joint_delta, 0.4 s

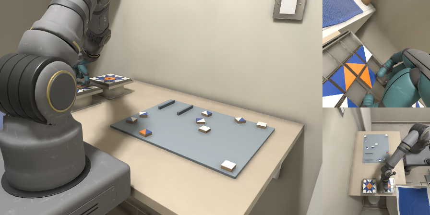R joints -19 40 28 86 20 35 -68, 409 394 72, 0 -1 -100, 0 100 -1, 21, tips 14 16 91, 14 63 92, 5 37 62. Torso joints 572. Base. Camera -129 -400 346, 74 57 -36, 62 -78 3

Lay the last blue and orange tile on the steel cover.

R689429549620562526355501t500500500i500500500m500500499 B500500500
